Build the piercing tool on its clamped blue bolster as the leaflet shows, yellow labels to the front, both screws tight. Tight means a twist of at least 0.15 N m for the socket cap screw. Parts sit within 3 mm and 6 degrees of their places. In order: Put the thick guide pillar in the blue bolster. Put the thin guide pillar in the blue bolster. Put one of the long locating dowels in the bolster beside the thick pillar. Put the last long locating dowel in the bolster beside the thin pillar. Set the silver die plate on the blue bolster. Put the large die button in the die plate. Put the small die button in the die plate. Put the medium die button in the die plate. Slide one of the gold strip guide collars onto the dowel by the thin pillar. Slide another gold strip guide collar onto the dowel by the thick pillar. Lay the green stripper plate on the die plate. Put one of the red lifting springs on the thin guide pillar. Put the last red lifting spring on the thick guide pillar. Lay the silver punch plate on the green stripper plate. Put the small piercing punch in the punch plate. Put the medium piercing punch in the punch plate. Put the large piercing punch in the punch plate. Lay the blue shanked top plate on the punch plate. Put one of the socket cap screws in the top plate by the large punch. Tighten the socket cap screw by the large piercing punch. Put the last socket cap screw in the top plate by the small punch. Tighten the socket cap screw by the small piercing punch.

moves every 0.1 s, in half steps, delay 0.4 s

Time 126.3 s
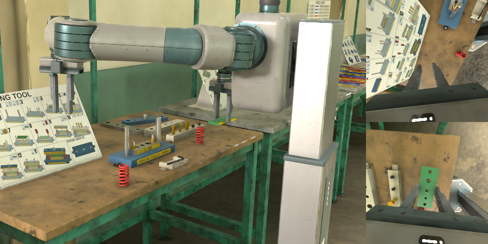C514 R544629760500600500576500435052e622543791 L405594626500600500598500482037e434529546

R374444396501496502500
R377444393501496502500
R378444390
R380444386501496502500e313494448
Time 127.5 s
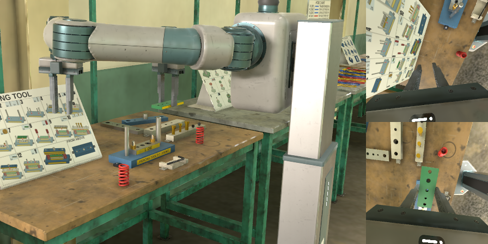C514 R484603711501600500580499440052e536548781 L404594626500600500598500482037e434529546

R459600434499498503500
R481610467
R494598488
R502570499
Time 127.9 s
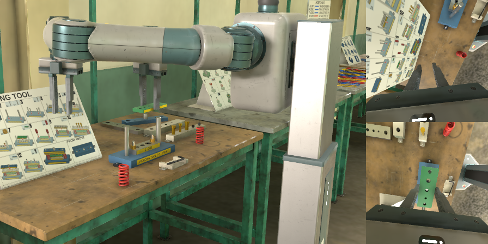C514 R469604691501600501581500441052e514548764 L404594626500600500598500482037e434529546

R504542500
R504520503
R503506501
hold
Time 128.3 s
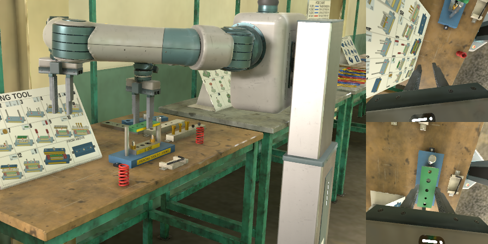C514 R464621684500600500581500442052e509557756 L404594626500600500598500482037e434529546

hold
hold
hold
hold
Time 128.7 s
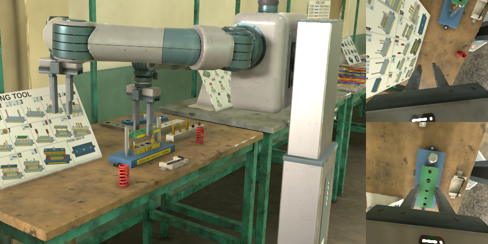C514 R464625684500600500581500442052e510561756 L404594626500600500598500482037e434529546

R504494503
hold
hold
R505494502
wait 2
R503494501
hold
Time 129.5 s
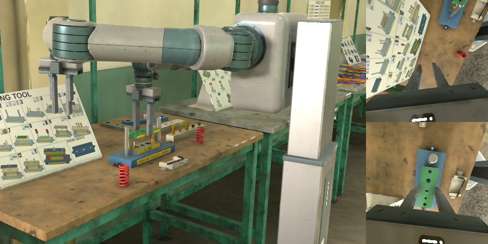C514 R465625685500600500581500442052e510561756 L404594626500600500598500482037e434529546

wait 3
R502504499
R502512499
R502518499500502500500
R502518499
R503522501
R503524501500500500500
R503520501
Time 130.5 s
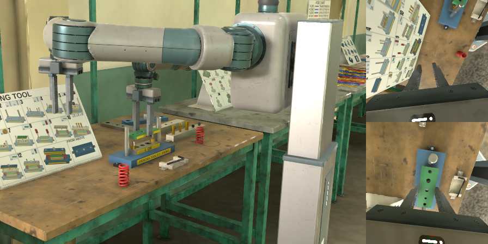C514 R465627685500600500581500442052e510562756 L404594626500600500598500482037e434529546

R503514501
hold
hold
hold
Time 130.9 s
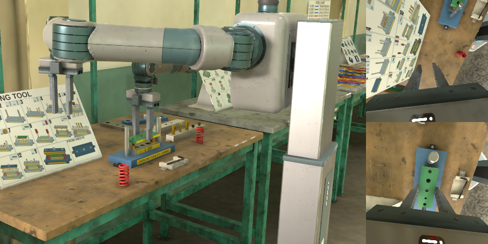C514 R464631685500600500581500441052e510564756 L404594626500600500598500482037e434529546

R503496501
hold
hold
R503498501500500500516 L516504496500500500521
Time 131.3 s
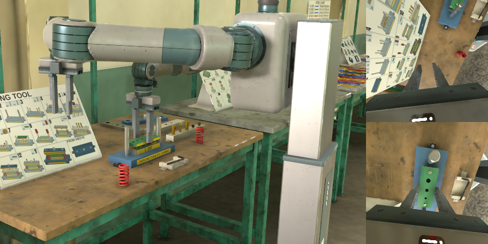C514 R464633685500600500581500441052e511566756 L404594626500600500598500482037e434529546

R503496501 L532514492
R503484501 L561534484
R503466501 L589550476
R506432508500498500500 L612566469
R512400519500496500500 L627574463
R526384545500492500500 L635578461
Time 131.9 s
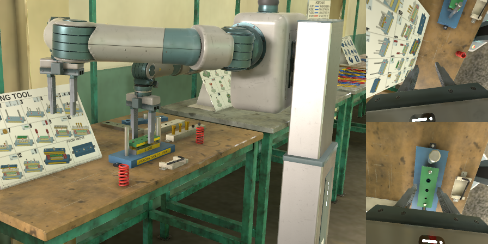C514 R464633685500600500581500441068e511566756 L406595625500600500598500482058e435529545

R539382575500488500500 L640580461e523536457
R552398604500484500500 L638580462e521536462
R561414622500480500500 L635576464e518536470
R566434632499478498500 L615564470
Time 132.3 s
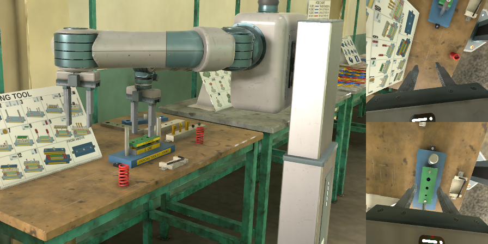C514 R465625685500600500581500442068e510561757 L421605621499600500598501482058e438534538

R567448639501476497500 L591550475
R569460642501476497500 L561532484
R570468644502476499500 L539520489
R571474646500476500500e638472570
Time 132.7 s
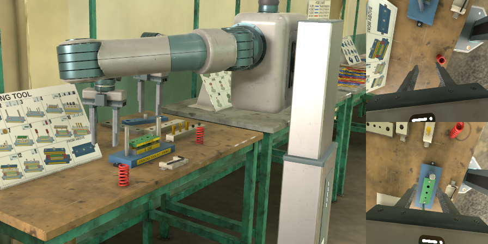C514 R471608699499600500586501448068e520550769 L442618615499600500598501482058e441540531

R573476645500476500500
R572476643500476500500
R569476638502476499500 L503498501
R561480622502480499500
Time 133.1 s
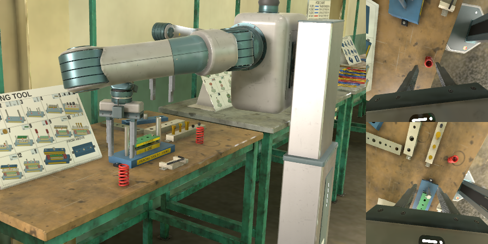C514 R482601722500600500592500460068e539545783 L454625611500600500598500482058e443544528

R550484600502484499500
R536488574502488499500
R526490550502492499500
R517494529
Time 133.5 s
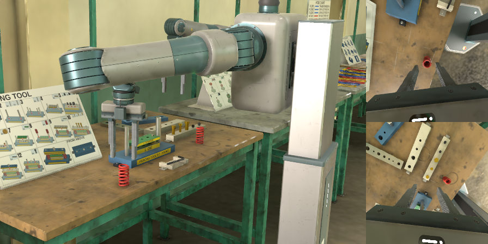C514 R493597745499600499596500473068e562542793 L455625611500600500598500482058e443545528

R512494519500496500500
hold
hold
hold
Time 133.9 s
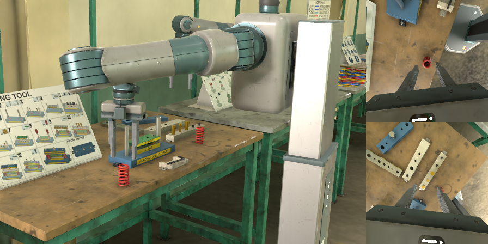C514 R499595758500600500598500480068e575540796 L455625611500600500598500482058e443545528

hold
hold
hold
R501500497
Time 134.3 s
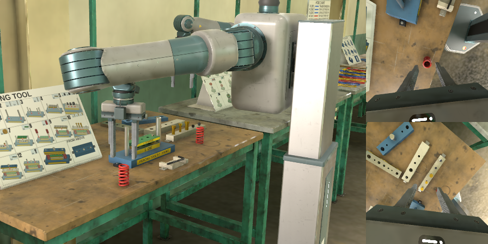C514 R501594761500600500598500482068e577540796 L455625611500600500598500482058e443545528

L503500501
hold
R501498497
L502498499
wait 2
L502508499
L502522499
L502538499
L502550499
L502550499
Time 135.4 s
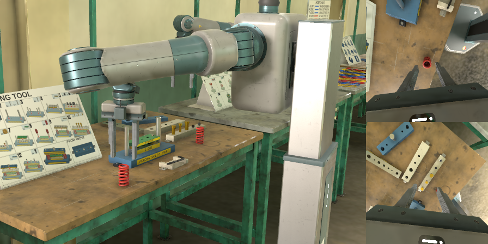C514 R501595761500600500598500482068e577540796 L455625611500600500598500482058e443545529

L502546499
L502532499
L502520499
L502510499
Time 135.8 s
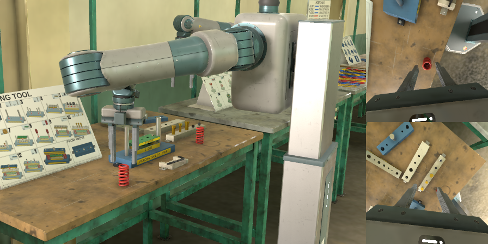C514 R501595761500600500598500482068e577540796 L455630611500600500598500482058e443547529

hold
hold
hold
hold
